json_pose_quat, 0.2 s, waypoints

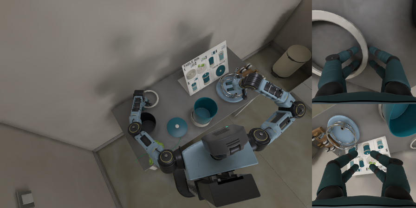R 424 -269 360, 42 0 -91, 0 100 0, 26, tips 19 -21 131, 19 21 131, -19 21 131, -19 -21 131. L 581 323 24, 0 0 -100, -76 65 0, 22, tips 19 18 131, 19 -20 131, -19 -20 131, -19 20 131. Base. Camera 3 230 1313, 40 -1 -91, -22 -97 -9
{"right": {"position": [0.424, -0.269, 0.360], "rotation": [0.216, 0.001, 0.976, 0.000], "gripper": 0.026, "thumb": [0.019, -0.021, 0.131], "index": [0.019, 0.021, 0.131], "middle": [-0.019, 0.021, 0.131], "ring": [-0.019, -0.021, 0.131]}, "left": {"position": [0.581, 0.323, 0.024], "rotation": [0.001, -0.417, 0.909, 0.000], "gripper": 0.022, "thumb": [0.019, 0.018, 0.131], "index": [0.019, -0.020, 0.131], "middle": [-0.019, -0.020, 0.131], "ring": [-0.019, 0.020, 0.131]}, "base": [0.000, 0.000, 0.000]}

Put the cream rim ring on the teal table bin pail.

{"right": {"gripper": 0.027, "index": [0.019, 0.022, 0.131]}, "left": {"gripper": 0.012, "thumb": [0.019, 0.012, 0.131], "index": [0.019, -0.015, 0.131], "middle": [-0.019, -0.016, 0.131], "ring": [-0.019, 0.015, 0.131]}}
